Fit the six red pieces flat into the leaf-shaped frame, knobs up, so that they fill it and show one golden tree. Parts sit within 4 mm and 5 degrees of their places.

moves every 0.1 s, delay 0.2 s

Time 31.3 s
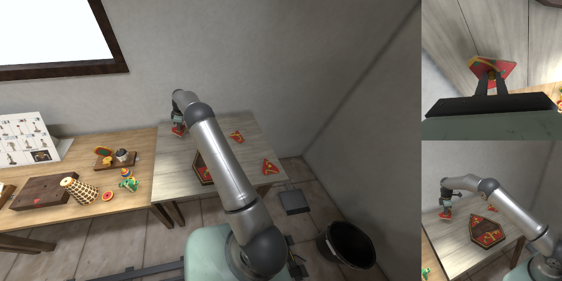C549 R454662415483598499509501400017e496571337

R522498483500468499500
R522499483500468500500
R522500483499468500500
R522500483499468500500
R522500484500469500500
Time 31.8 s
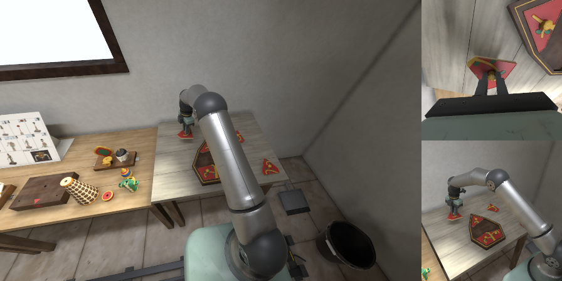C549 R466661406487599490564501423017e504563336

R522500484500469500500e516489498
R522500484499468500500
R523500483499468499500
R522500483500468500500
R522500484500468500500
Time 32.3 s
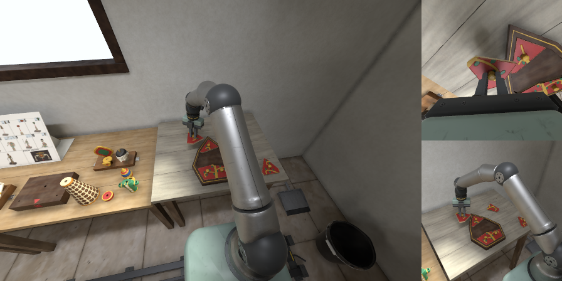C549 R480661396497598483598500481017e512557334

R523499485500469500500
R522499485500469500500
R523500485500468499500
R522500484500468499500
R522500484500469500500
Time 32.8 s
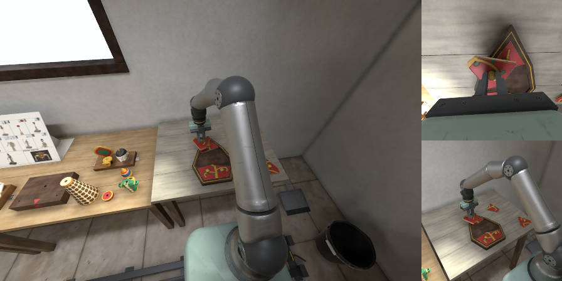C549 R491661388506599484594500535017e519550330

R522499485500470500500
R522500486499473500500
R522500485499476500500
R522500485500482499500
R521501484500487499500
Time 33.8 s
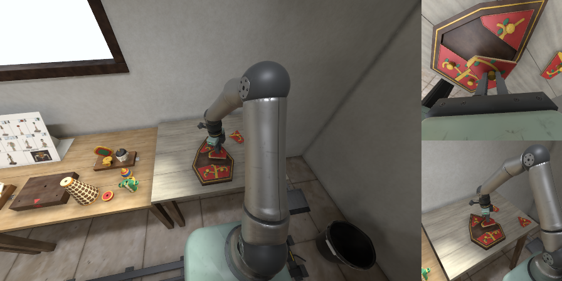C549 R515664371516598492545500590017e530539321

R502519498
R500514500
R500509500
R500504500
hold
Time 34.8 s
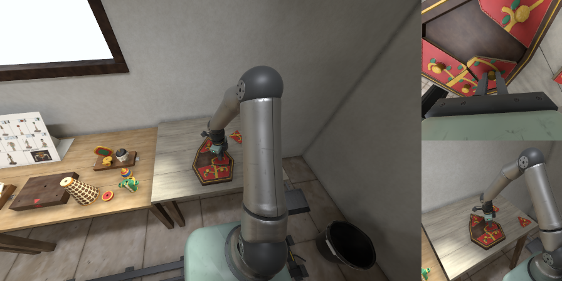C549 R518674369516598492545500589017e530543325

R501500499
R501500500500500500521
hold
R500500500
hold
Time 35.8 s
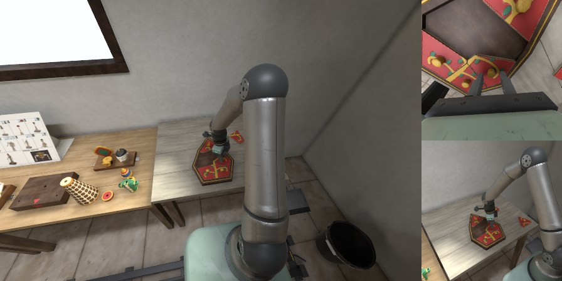C549 R519670368516598492545500589038e531540322

R516486529501519502500
R520493538502525503500
R522498542503528503500
R523500543504529503500
R523501544504529503500
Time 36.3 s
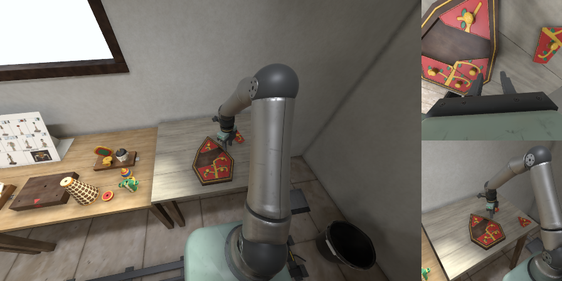C549 R528663385508599491575500566038e537543325

R524501544504529502500
R523502543505529501500
R523505542505528501500
R520511536504524501500
R515516529504519500500
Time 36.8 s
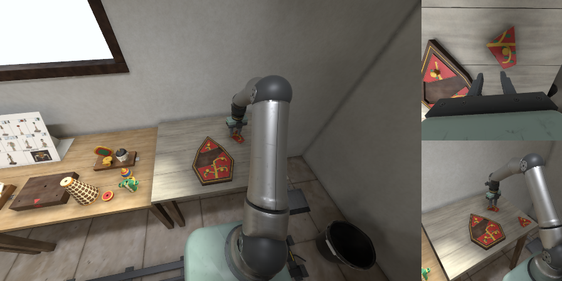C549 R541664409500600496599500516038e542555336

R509517517503511499500
R504515507
R501509502
hold
R500500500
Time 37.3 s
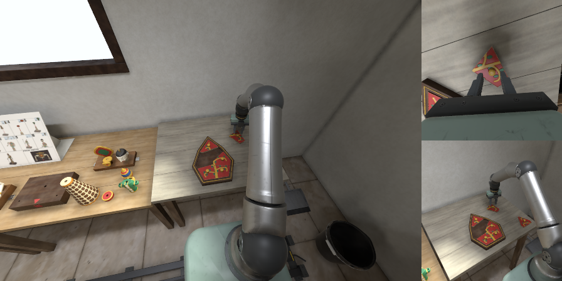C549 R546672418500600500600500497038e542564342

hold
R500501500
R500508498
R500516496
R500516497
R500511499
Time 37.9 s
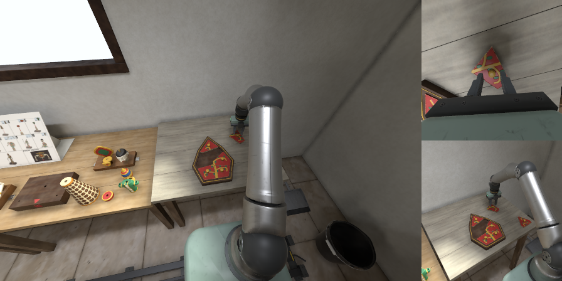C549 R546675417500600500600500498038e542565343

R500506500
hold
hold
R500500500500501501463
hold
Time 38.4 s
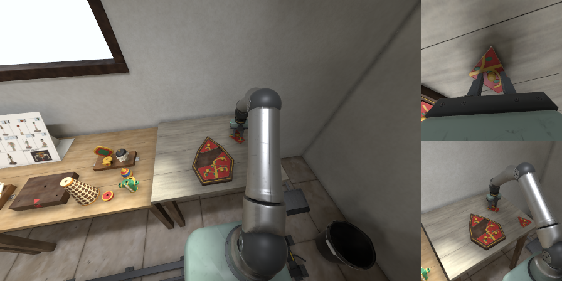C549 R546679417500600500600500498038e542567344

R500500500500500500500
hold
R500498499
R500488499
R500477500
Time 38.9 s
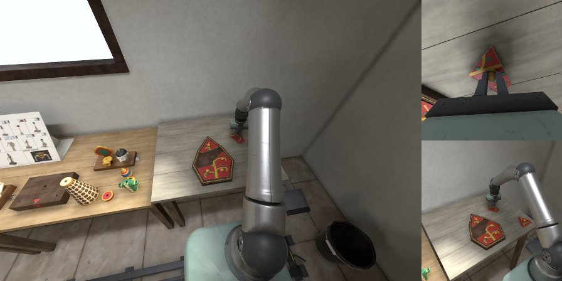C549 R546678417500600500600500497017e543566344

R500472500
R500476500e503489493
R500486500
hold
R499499501
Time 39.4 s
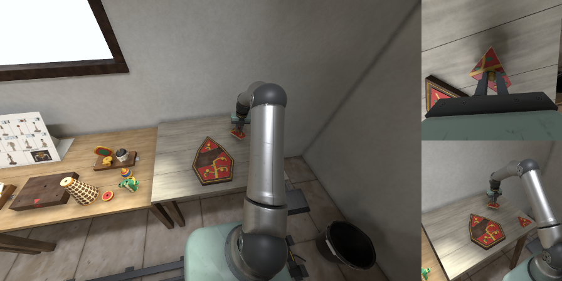C549 R546667417500600500600500497017e543560340

hold
R499499499500499500500
R492497492500495500500
R484493486500489500500
R480491482500481500500
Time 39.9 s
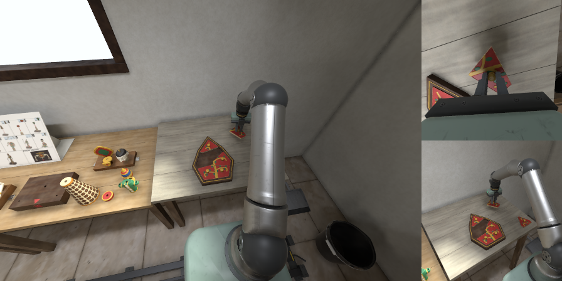C549 R544666415500600500600500501017e543559339

R479492481500473500500
R478493480500469500500
R477495480500468500500
R477497479499467500500
R478498479499467500500
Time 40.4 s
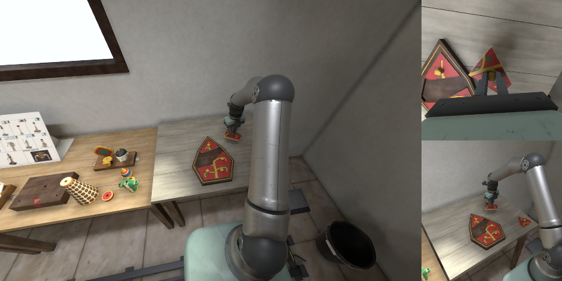C549 R532662405500600500587500549017e542550332

R478499480500467500500
R477499480500467500500
R477500479500468500500
R477500479500468500500
R477500479500470500500
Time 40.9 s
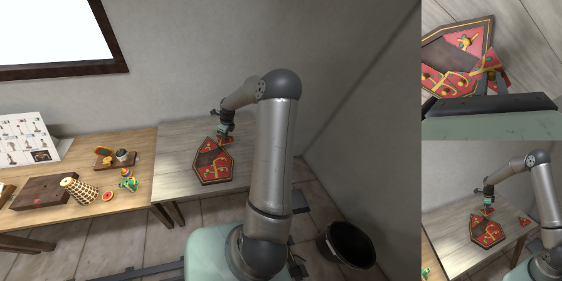C549 R520661393500600500540500592017e541545327

R477500480500474500500
R478503480499483500500
R479507481499491500500
R483514485500496500500
R488520489
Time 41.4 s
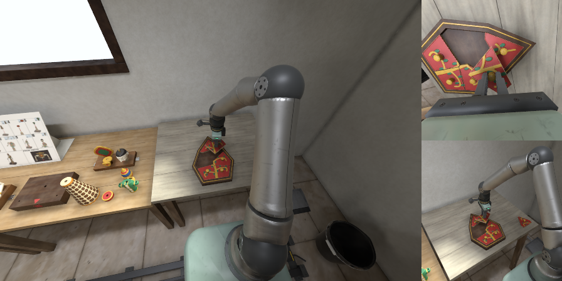C549 R507663382500600500500500600017e539542324

R494522495
R499519499
R500514500
R500509500
R500504500
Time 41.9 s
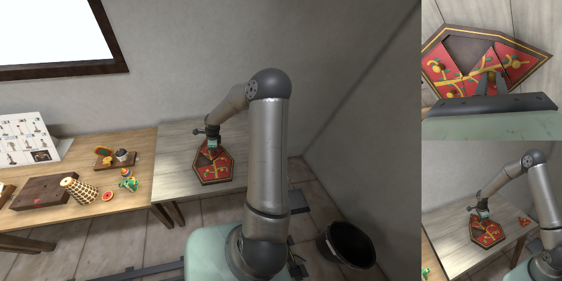C549 R504673379500600500499500600017e535546329

hold
hold
R505501502
R508502504
R507502503
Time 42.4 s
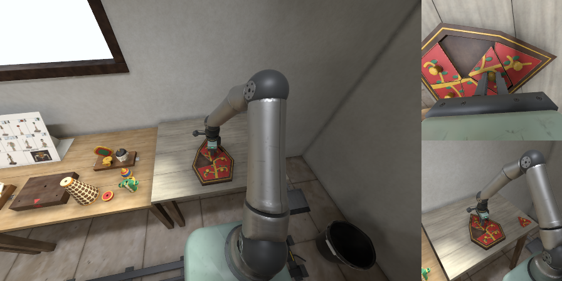C549 R505674379500600500499500600017e536547329

R504501502
hold
R501500501500500500521
hold
hold
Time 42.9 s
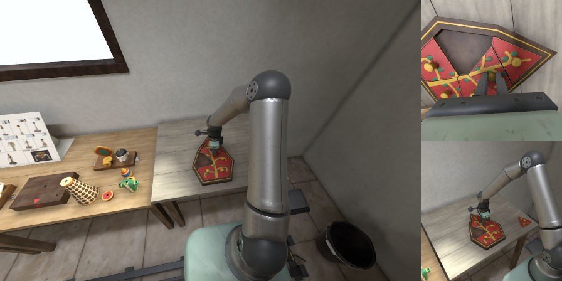C549 R506675380500600500499500600019e537548330

hold
R500498500
R500489500
R502480499
R510476497500503500500
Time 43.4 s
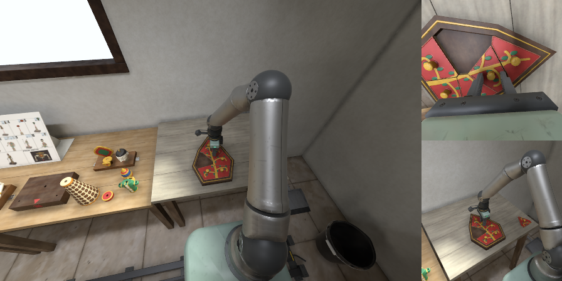C549 R507673380500600500499500600038e537546329

R520478494500507500500
R533485490500512500500
R543492488500517500500
R547497487500520500500
R547499486500521500500
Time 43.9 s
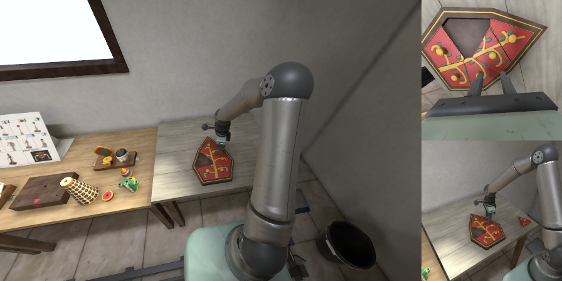C549 R521663376500600500517500598038e543538319

R547500486500522500500
R548500487500523500500
R548501487499522500500
R548500486499522500500
R548500487500522500500
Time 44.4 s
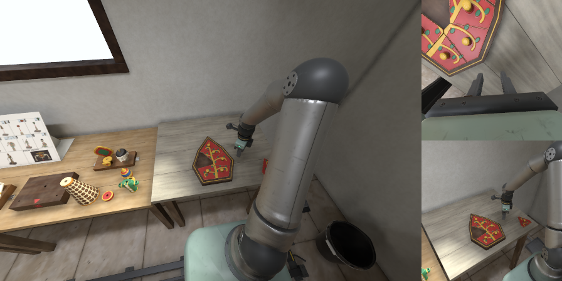C549 R547663369500600500556500583038e552535312

R547500487500522500500
R547502486500521500500
R546505487500520499500
R540511489500516499500
R530516491500511500500
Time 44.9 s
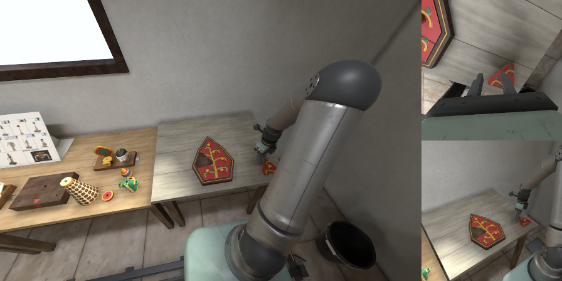C549 R574664362500600500585500552038e560534308

R519517494500506500500
R508515498
R502509500
hold
hold
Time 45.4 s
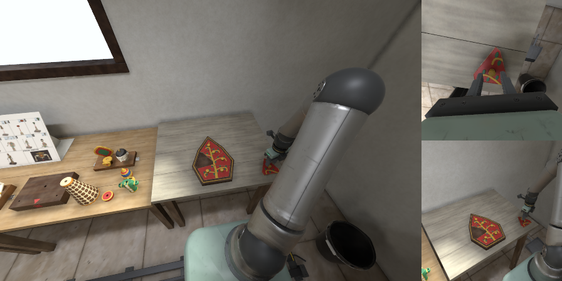C549 R583672359500600500590500543038e566538311

hold
R501508499
R502516497
R501516498
R500511499
R500506500
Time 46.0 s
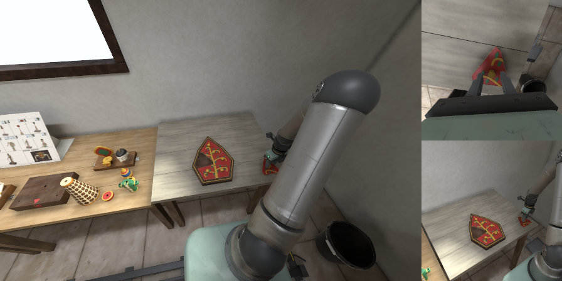C549 R584676358500600500590500543038e567541314

hold
hold
R500499500500501500462
hold
hold
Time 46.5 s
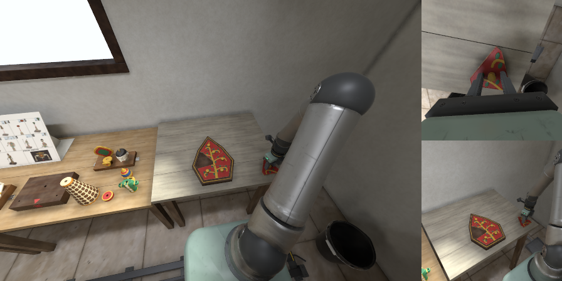C549 R584678358500600500590500543036e568542315

hold
R500499500
R500488500
R500477500
R500473499
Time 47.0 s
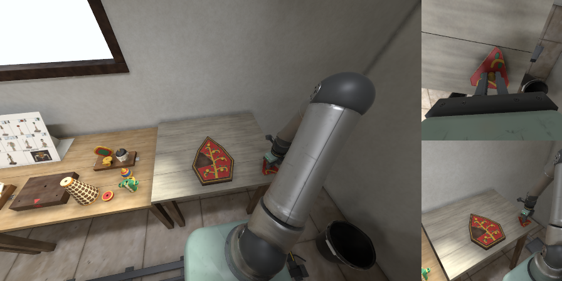C549 R583676358500600500591500542017e567541313

R500476500
R499485500
hold
hold
hold
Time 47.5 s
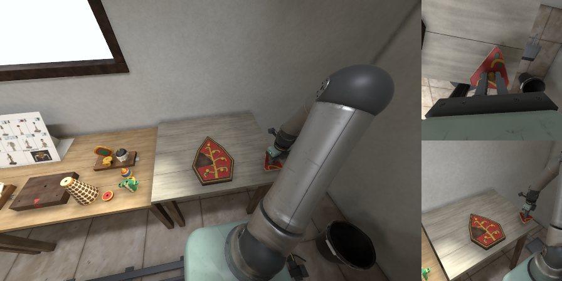C549 R583666358500600500591500542017e564535307

R488496502500499500500
R474491503
R460489504500499500500
R452490505500498500500
R447493505499497500500
R446497506500497500500
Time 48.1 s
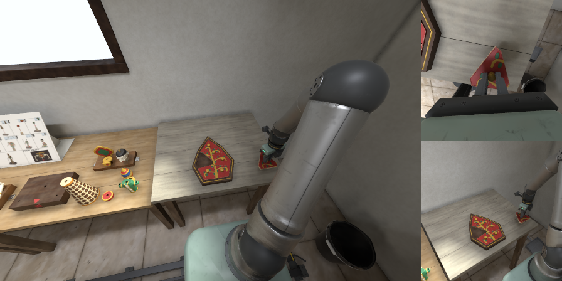C549 R567662360500600500590500544017e555532306

R446499506500497500500
R446500505500497501500e482500505
R446500505500497501500e482501506
R446500506500497500500e479502507
R445500506500497500500
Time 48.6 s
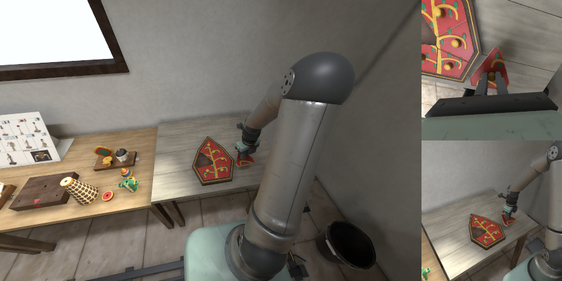C549 R540662362500600500587500549017e543531308

R446500505500497501500
R446500505500498501500
R447500506500498500500
R450503506
R456506504500499500500
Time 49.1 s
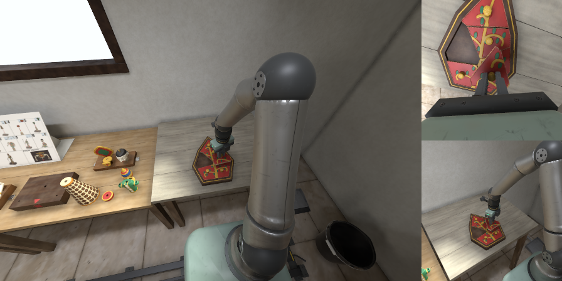C549 R510661365500600500585500553017e530533312

R469514503
R482520502
R492519501
R497513500
R500506500
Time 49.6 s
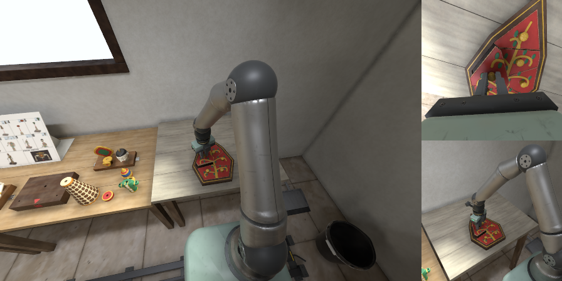C549 R492668367500600500584500554017e521540319

R501502500
hold
hold
hold
R500501500
R500503500
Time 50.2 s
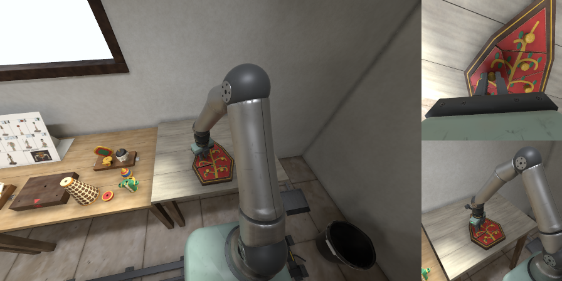C549 R492671367500600500584500554017e520540320

R500504500
R500504500
R500505500
R500505500
R500505500
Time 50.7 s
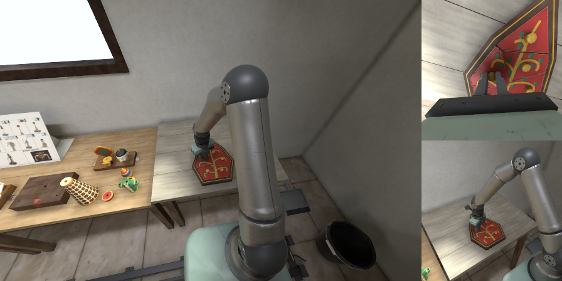C549 R492673367500600500584500554017e520541321

R500505500
hold
hold
R500500500500501500521
hold
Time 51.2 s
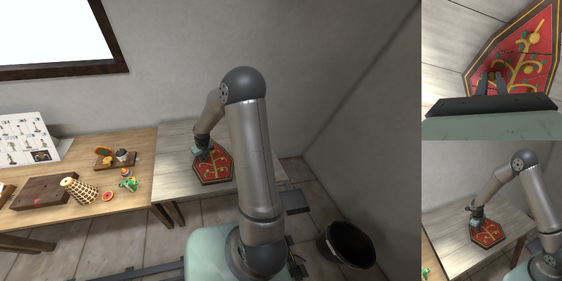C549 R492675367500600500584500554017e519542323

hold
hold
R500498500
R500489500500499500500
R500477500
R502465500
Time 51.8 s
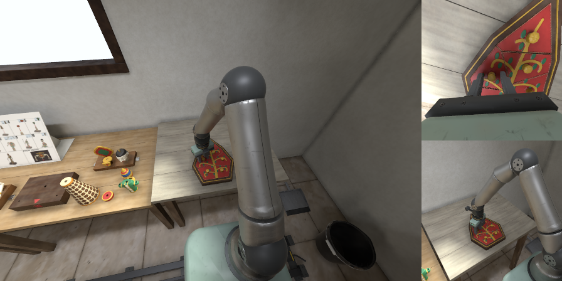C549 R492673367500600500584500554038e520541321

R505457501
R509454502
R514454503
R519456503
R522458504
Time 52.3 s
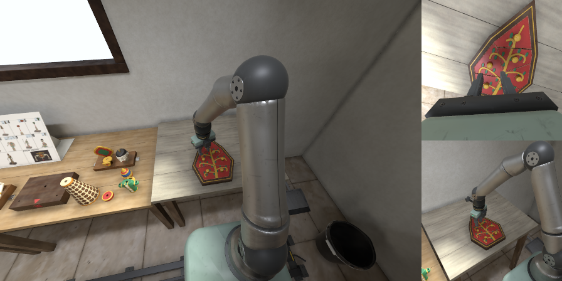C549 R495652368500600500584500554038e526531308

R521464504
R518471503
R513479503
R508487502
R504494501
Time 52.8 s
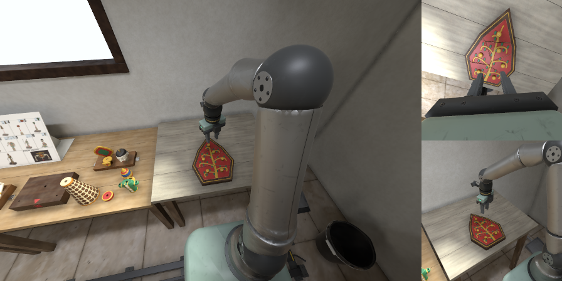C549 R505632370500600500584500554038e531525297

hold
hold
hold
hold
hold
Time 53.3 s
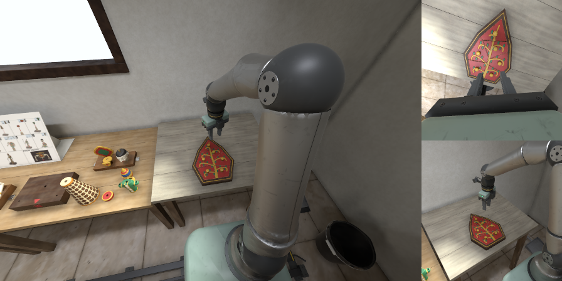C549 R507630370500600500584500554038e532525296

hold
hold
hold
hold
hold
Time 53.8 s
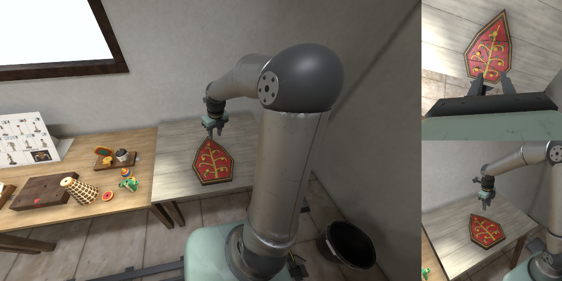C549 R507630370500600500584500554038e532525296

done
